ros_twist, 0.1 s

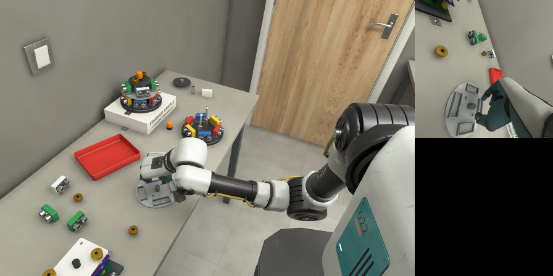R 431 -400 55, 3 -43 -90, 100 7 0, 17, tips 15 25 124, 16 69 125, 7 43 74, -10 40 66, -21 39 60. Base. Camera 252 210 737, 5 -78 -63, -99 -12 7

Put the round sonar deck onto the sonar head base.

twist: {linear: {x: 0.001, y: -0.019, z: -0.064}, angular: {x: 0.00, y: 0.00, z: 0.00}}
gripper: {position: 0.017}
thumb: {thumb_x: 0.000, thumb_y: 0.000, thumb_z: 0.000}
index: {index_x: 0.000, index_y: 0.000, index_z: 0.000}
middle: {middle_x: 0.000, middle_y: 0.000, middle_z: 0.000}
ring: {ring_x: 0.000, ring_y: 0.000, ring_z: 0.000}
little: {little_x: 0.000, little_y: 0.000, little_z: 0.000}
cmd_vel: {linear: {x: 0.000, y: 0.000}, angular: {z: 0.00}}
